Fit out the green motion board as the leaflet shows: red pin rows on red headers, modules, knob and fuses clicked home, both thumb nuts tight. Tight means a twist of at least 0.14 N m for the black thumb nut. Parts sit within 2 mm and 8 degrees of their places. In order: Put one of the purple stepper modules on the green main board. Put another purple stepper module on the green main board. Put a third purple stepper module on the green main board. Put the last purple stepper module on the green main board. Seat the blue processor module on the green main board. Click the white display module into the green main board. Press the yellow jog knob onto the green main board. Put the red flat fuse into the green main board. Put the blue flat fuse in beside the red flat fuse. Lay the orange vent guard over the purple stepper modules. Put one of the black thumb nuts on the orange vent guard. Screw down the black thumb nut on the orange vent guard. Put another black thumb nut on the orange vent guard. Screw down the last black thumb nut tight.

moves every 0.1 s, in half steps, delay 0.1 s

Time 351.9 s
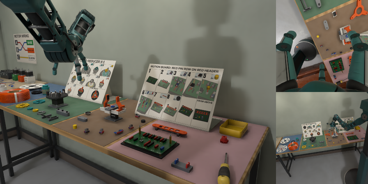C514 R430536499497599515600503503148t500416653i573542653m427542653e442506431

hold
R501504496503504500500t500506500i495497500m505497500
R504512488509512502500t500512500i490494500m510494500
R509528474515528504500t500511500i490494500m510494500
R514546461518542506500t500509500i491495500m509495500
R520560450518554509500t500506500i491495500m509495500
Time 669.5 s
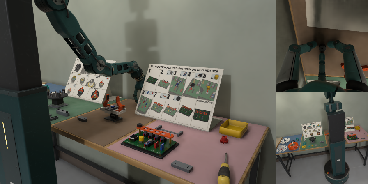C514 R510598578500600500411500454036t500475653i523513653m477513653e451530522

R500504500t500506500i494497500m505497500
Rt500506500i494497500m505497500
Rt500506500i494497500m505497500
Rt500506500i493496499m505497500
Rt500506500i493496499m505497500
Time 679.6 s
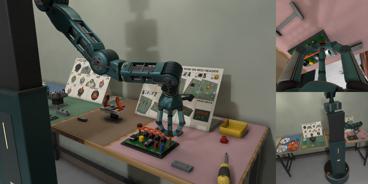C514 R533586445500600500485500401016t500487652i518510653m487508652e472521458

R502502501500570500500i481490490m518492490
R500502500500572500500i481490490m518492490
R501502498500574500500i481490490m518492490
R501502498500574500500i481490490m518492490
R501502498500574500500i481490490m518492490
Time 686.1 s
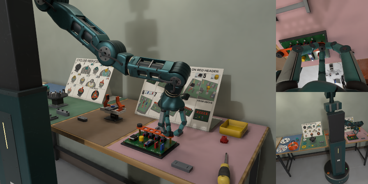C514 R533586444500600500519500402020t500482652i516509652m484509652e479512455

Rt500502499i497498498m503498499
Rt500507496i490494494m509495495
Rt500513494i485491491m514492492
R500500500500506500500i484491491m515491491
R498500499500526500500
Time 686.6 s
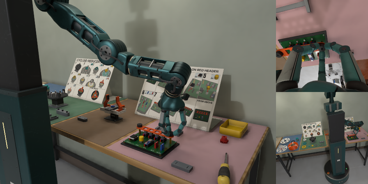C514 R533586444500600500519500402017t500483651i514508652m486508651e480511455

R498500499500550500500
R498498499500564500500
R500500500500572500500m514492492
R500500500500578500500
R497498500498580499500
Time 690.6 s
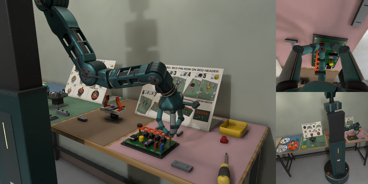C514 R533586444499600501410500456016t500483652i514508652m486508652e460532465

R500498500498574499500
R500496500498568499500
R500496500498560499500t500509496i489493494m511493494
R500496500498538499500t500503499i496498498m504498498
R500496500500510500500t500499500i501500500m499500500
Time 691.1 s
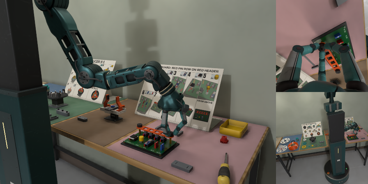C514 R533586444500600501401500516017t500483652i514508652m486508652e455536471

R500494500499472502500t500499500
R500494500499442502500t500498500i501501500m499501500
R499496502500424500500
R498500499500414500500
R500500500502406501500
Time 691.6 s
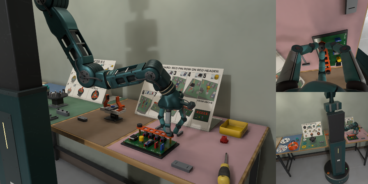C514 R533585444500600500403500474022t500480652i516509652m484509652e456535468

R501500498502404501500
R501500498500402500500
R500500500500404500500i501501500m499501500
R500500500502406501500m498501500
R500500500502410501500
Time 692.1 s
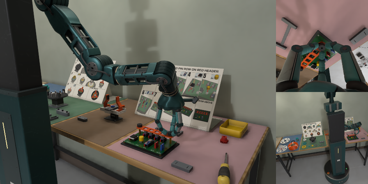C514 R533585444500600499460499408023t500480652i517510652m483510652e466526460

R502500501502418501500t500499500i501501500
R501502498500428500500t500502500i498499500m502499500
R501502498500456500500t500504500i496498500m504498500
R500502500500484500500
Rt500499500i499499500m501499500
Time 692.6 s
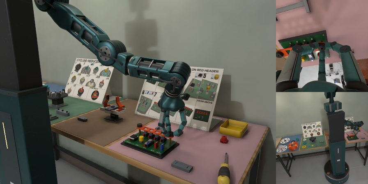C514 R533586444500600500519500402020t500482652i516509652m484509652e479512455

R499500502500500500500t500504498i495497497m505497497
R500502500t500508496i490494494m510494494
Rt500512495i486492492m513492493
Rm513493493
R499498502500504500500t500511495
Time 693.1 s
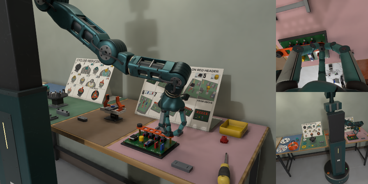C514 R533586444500600500519500402017t500483652i514508651m486508651e480511455

R500500500500526500500i486492493m513492493
R500500500500550500500i486492492
R498498499500564500500t500511495i485491492m514492492
R497498500500572500500
R499500502498578499500t500512494
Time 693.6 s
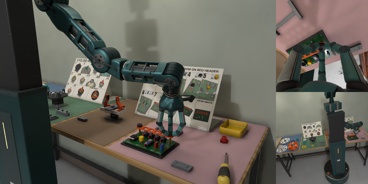C514 R533586444499600500481500402017t500483652i514508652m486508651e474519457

R500500500498580499500i485491491
R498498499501582498500
R497498500501584498500
R499498502498584499500
R499498502497582500500
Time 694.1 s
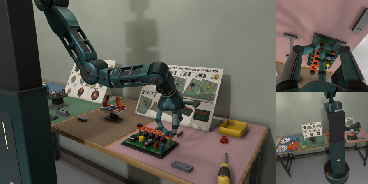C514 R533586444500600501418500442016t500483652i514508652m486508651e461530463

R500498500498578499500
R500498500500574500500
R500498500500568500500
R500498500498560499500t500509496i489493494m511494494
R500498500498538499500t500503499i496498498m504498498
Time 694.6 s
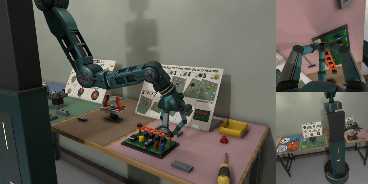C514 R533586444500600501400499508016t500483652i514508651m486508651e456535470

R500496500500510500500t500499500i501500500m499500500
R500494500500472500500t500499500
R498494499499442502500t500498500i501501500m499501500
R497498500499422502500
R500500500500414500500
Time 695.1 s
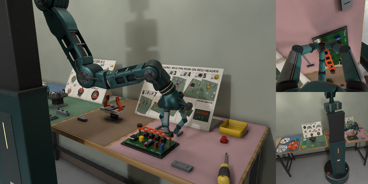C514 R533585444499600500401499490021t500480652i516509652m484509652e456535470

R500500500503408500500
R500500500502404501500
R501500498500402500500i501501500m499501500
R501500498500402500500
R500500500502406501500
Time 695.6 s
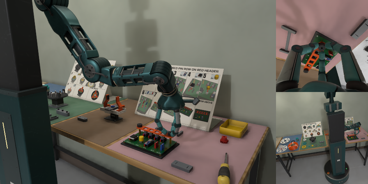C514 R533586444500600499445499417023t500480652i517510652m483510652e464528462

R500500500502412501500t500499500
R502500501500418500500
R501502498500428500500t500502501i498499501m501499501
R500502500502456501500t500504500i497498500m503498500
R500502500502488501500t500505500i496498500m503498500
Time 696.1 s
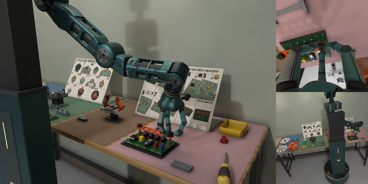C514 R533586444500600500516500401023t500480653i517510653m483510652e478514456

R500502500500522500500t500502499i498499499m501500499
R500500500498550499500t500505498i494496497m505497498
R498500499500566500500t500508496i490494494m510494495
R500500500500572500500t500512495i486492492m514492493
R500500500500578500500t500513494i484491491m514492492
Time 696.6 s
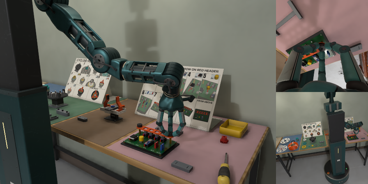C514 R533586444499600500481500402017t500483652i515509652m486508652e474519457

R500498500498582499500t500511495i486492493m512493494
R498498499498582499500t500509495i488493494m510494494
R497498500498582499500t500510495i487492493m512493493
R500498500500584500500t500512494i485491491m514492492
R500498500501582498500t500513494
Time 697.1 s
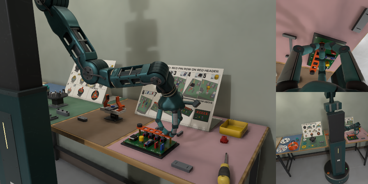C514 R533586444499600500418499442017t500483652i514508652m486508651e461531463

R500498500500578497500
R500498500498574499500
R500498500498568499500
R500498500500560500500t500509496i488493494m511494494
R500496500500538500500t500503498i496498498m504498498
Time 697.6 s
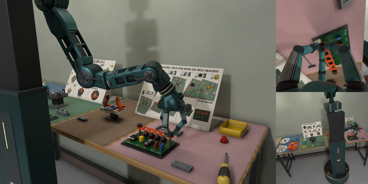C514 R533586444500600500400500507016t500483652i514508652m486508651e455536470

R500496500500510500500t500499500i501500500m499500500
R500496500500472500500t500499500
R498494499499442502500t500498500i501501500m499501500
R497496500499422502500t500498500i501501500m499501500
R497500500500414500500
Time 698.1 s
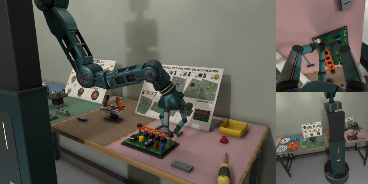C514 R533585444499600500401499490021t500481652i516509652m484509652e456535470

R500500500502408501500
R501500498502404501500t500499500i501501500
R501500498502402501500
R500500500501404498500t500499500i501501500m499501500
R500500500501406498500
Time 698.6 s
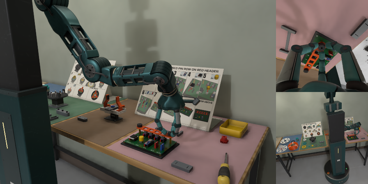C514 R533586444499600500445499417024t500479652i518510652m483510652e464528461

R500500500502410501500m498501500
R502500501500418503500
R503502500500428500500t500503500i498499500m502499500
R500504500500456500500t500505500i496498500m503498500
R500502500500484500500
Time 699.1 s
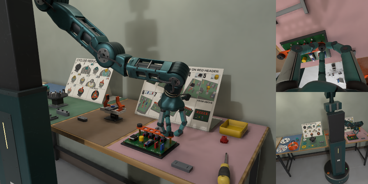C514 R534586444500600500516500401024t500480652i517510652m482510652e478514456

Rt500502500i496498500m503498500
R498500499500500500500i498499499m501500500
Rt500506497i492496496m506496497
R500500500t500511495i486492492m512493493
R500500500500504500500t500510495i488493493m510494494
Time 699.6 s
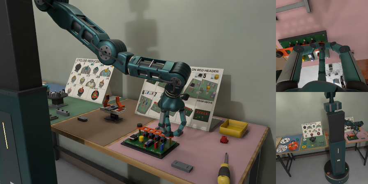C514 R533586444500600500519500402018t500483652i515509652m485508652e480511455

R500498500500526500500m509495495
R500498500500550500500
R500498500500564500500i489493494
R500498500500572500500
R500498500498578499500
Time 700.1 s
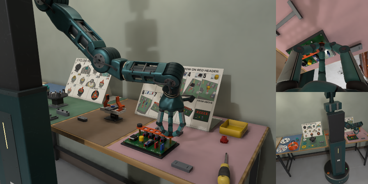C514 R533586444499600500481500402017t500483652i515508652m486508651e474519457

R498498499498580499500
R498498499498582499500t500511495i487492493m511494494
R500498500500584500500t500512494i486491492m512493493
R500498500501582498500t500513494i484490491m514492493
R497498500500582497500i485490491m514492492
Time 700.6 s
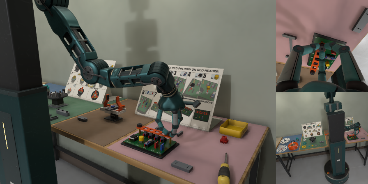C514 R534586444499600500418499442017t500483652i514508652m486508651e462530463

R499498502498578499500i485490491
R500498500500574500500i485490491
R500498500500570500500
R500496500498560499500t500510495i488492493m510494494
R500496500498536499500t500503498i496497498m504498498
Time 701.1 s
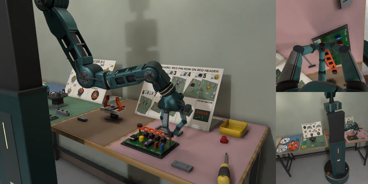C514 R533587444500600500400500508016t500483652i514508652m486508651e455536470

R500496500500510500500t500499500i501500500m499500500
R498494499499474502500t500499500i501501500
R498494499499442502500t500498500i501501500m499501500
R497498500502422501500t500498500i502501500m499501500
R499500502502412501500
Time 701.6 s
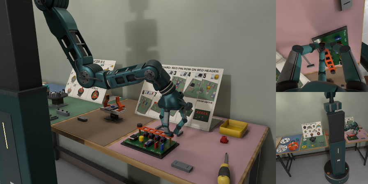C514 R533585444500600499400499490021t500481652i516509652m484509652e456535470

R500500500502408501500
R501500498500404500500
R501500498500402500500t500499500i501501500m499501500
R500500500502402501500
R500500500502406501500t500499500
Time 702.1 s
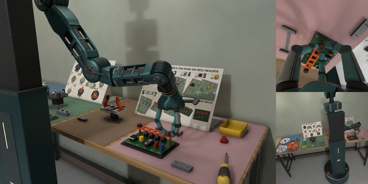C514 R533586444500600499445499417025t500479652i518510652m483510652e464528462

R500500500502412501500m499501500
R502500501502418501500
R502502501500428500500t500502500i498499500m501499500
R500502500500456500500t500505500i496498500m503498500
R500502500500488500500i496498500
